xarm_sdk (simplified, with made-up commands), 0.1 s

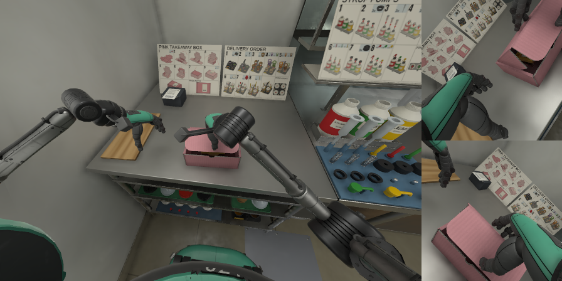R 454 49 154, 18 6 -98, 94 30 19, 76, tips 15 13 124, 21 104 125, 4 105 125, -13 89 122, -28 90 109. L 444 267 142, 1 0 -100, -91 41 -1, 88, tips 15 5 124, 21 -98 125, 3 -98 125, -13 -99 122, -27 -98 106. Base. Head 7 42. Camera 123 10 507, 67 9 -74, 12 -99 -1
right.set_servo_cartesian([454.3, 48.7, 154.1, 169.3, 0.1, 107.9])
right.set_gripper_position(676)
right.move_thumb(15.1, 13.4, 124.3)
right.move_index(21.2, 104.5, 124.6)
right.move_middle(4.0, 105.0, 125.2)
right.move_ring(-12.7, 89.1, 121.6)
right.move_little(-27.9, 90.3, 108.8)
left.set_servo_cartesian([443.9, 267.3, 142.1, -179.6, 0.1, -114.3])
left.set_gripper_position(780)
left.move_thumb(15.0, 4.8, 124.3)
left.move_index(21.2, -98.3, 125.3)
left.move_middle(3.5, -98.1, 125.4)
left.move_ring(-12.6, -98.9, 121.9)
left.move_little(-27.4, -97.7, 105.8)
base.move(0.0, 0.0, 0.0)
head.move(6.9, 42.0)

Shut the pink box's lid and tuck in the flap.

right.set_servo_cartesian([457.5, 49.1, 154.7, 169.3, 0.0, 107.8])
right.set_gripper_position(560)
right.move_thumb(15.2, 19.4, 124.3)
right.move_index(21.3, 95.9, 126.1)
right.move_middle(4.0, 98.5, 125.3)
right.move_ring(-12.7, 95.2, 121.4)
right.move_little(-27.9, 95.3, 106.8)
left.set_servo_cartesian([443.8, 267.1, 142.3, -179.6, 0.1, -114.3])
left.move_thumb(15.1, 4.8, 124.3)
left.move_middle(3.5, -98.3, 125.4)
left.move_ring(-12.5, -98.2, 121.8)
left.move_little(-28.2, -98.6, 105.2)
base.move(-0.1, -0.2, 0.0)
